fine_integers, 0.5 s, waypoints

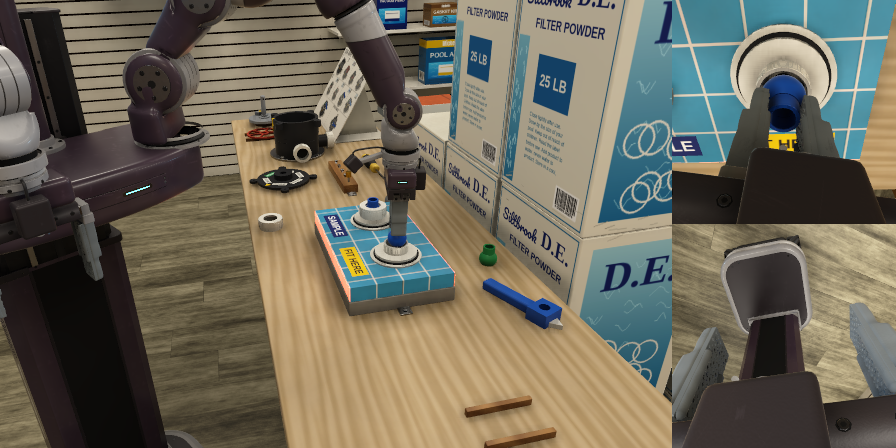R 326 -126 1081, 0 0 -100, 0 -100 0, 94. L 354 468 945, -1 -1 -100, 70 -71 0, 23. Base. Camera 926 -247 1399, -65 62 -44, 70 71 -3
32633,-12569,108093,31396,4,-26,9400,35361,46753,94537,29038,11928,-163,2313,0,0,0

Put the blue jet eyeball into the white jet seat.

32642,-12577,108090,31396,1,-3,9400,35319,46751,92805,29036,11924,-183,3566,-4,2,2
